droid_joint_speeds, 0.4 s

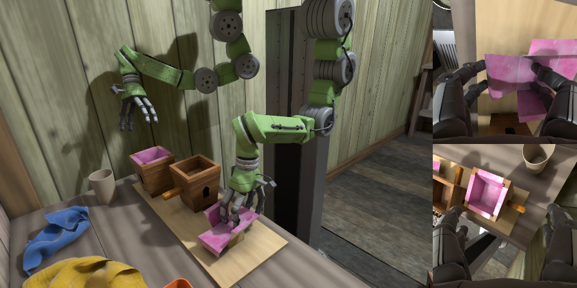R joints 32 -25 89 55 97 -158 125, 457 -308 242, 22 37 -90, 29 -91 -30, 126, tips 18 -74 147, 18 74 147, -18 74 147, -18 -74 147. L joints -5 -26 43 91 136 125 -39, 422 169 56, 13 0 -99, 99 -1 13, 66, tips 17 48 146, 18 -34 148, -18 -34 147, -18 52 145. Torso joints 809. Base. Camera 850 569 542, -60 -69 -41, -73 68 -8

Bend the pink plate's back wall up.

[0.00, 0.00, 0.00, 0.00, 0.00, 0.00, 0.00, 0.00, 0.000, 0.000, 0.000, 0.000, 0.000, 0.000, 0.000, 0.000, 0.000, 0.000, 0.000, 0.000, 0.03, 0.40, 0.46, -1.04, -0.66, 0.97, -0.73, 0.52, 0.008, 0.006, 0.000, 0.000, 0.000, 0.000, 0.000, 0.000, 0.000, 0.000, 0.000, 0.000, 0.000, 0.000, 0.000, 0.000]
